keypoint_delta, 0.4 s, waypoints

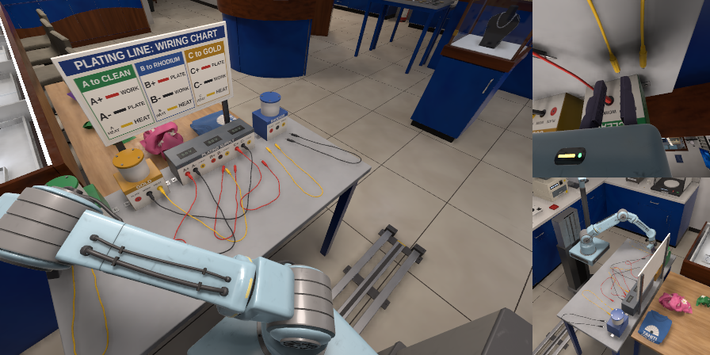R -570 651 339, -14 96 23, -84 0 -54, 22. Base. Camera 715, 0 73 69, 100 0 0

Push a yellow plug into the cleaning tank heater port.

R495548514 B500500500
